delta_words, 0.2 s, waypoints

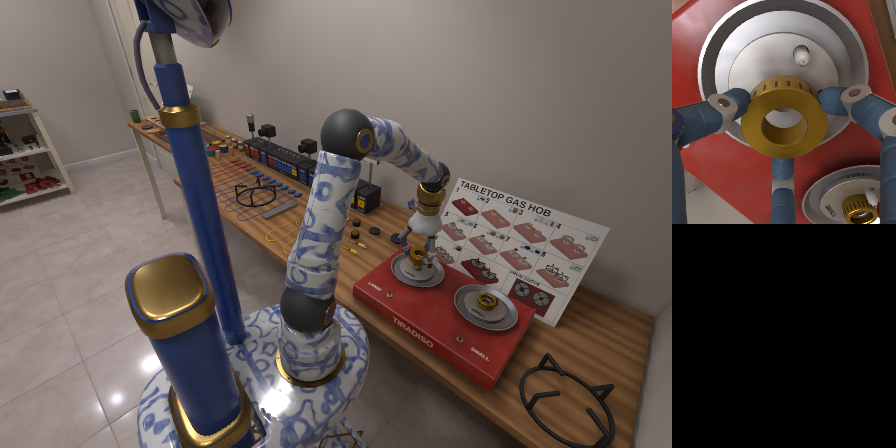R 254 598 744, 1 100 2, 97 -1 -25, 51, tips 0 -33 146, 30 17 147, -29 16 146. Base. Camera 731, 1 56 83, 100 -1 0

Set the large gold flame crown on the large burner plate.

R left 1 down 12 tipnear 1 tipleft 1 close 15t500512496i484492495m517491494 B500500500
